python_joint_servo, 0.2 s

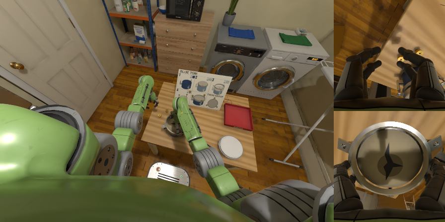R joints -32 -7 56 45 142 115 -34, 454 38 857, 0 0 -100, -88 -47 0, 126, tips 19 -88 137, 18 91 136, -18 91 136, -18 -88 137. L joints 9 0 70 14 32 -103 143, 550 271 870, 0 0 -100, 51 -86 0, 37, tips 19 27 146, 18 -27 147, -18 -27 146, -18 27 147. Torso joints 788. Base. Camera 100 19 1619, 49 13 -86, 26 -97 0
right.servo_j([-0.563, -0.115, 0.973, 0.781, 2.479, 2.000, -0.591])
right.gripper.move(0.126)
right.move_thumb(0.019, -0.088, 0.137)
right.move_index(0.018, 0.091, 0.136)
right.move_middle(-0.018, 0.091, 0.136)
right.move_ring(-0.018, -0.088, 0.137)
left.servo_j([0.155, 0.009, 1.224, 0.253, 0.560, -1.791, 2.504])
left.gripper.move(0.037)
left.move_thumb(0.019, 0.027, 0.146)
left.move_index(0.018, -0.027, 0.147)
left.move_middle(-0.018, -0.027, 0.146)
left.move_ring(-0.018, 0.027, 0.147)
torso.move(0.788)
base.move(0.000, 0.000, 0.000)

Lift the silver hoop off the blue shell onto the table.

right.servo_j([-0.564, -0.126, 1.015, 0.784, 2.451, 2.052, -0.619])
right.move_thumb(0.018, -0.072, 0.143)
right.move_index(0.018, 0.061, 0.148)
right.move_middle(-0.018, 0.063, 0.147)
right.move_ring(-0.018, -0.059, 0.147)
left.move_index(0.018, -0.026, 0.146)
left.move_ring(-0.018, 0.026, 0.147)
